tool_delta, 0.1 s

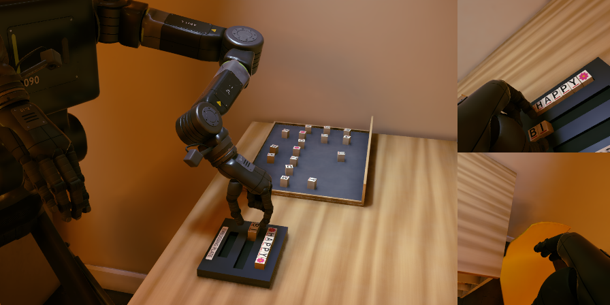R -252 375 695, 0 100 0, 81 0 -59, 96, tips 15 -12 123, 21 106 124, 4 106 125, -13 107 122, -28 104 102. L 46 569 944, 3 100 -1, -97 3 25, 18, tips 15 -24 124, 15 -70 125, 7 -45 66, -10 -41 58, -21 -40 53. Base. Camera 619, 0 41 91, 100 0 0

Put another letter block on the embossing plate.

R500500500500500500500 L481500481500500513503t500503500i500497500m500502507r500500504l500501503 B500500500
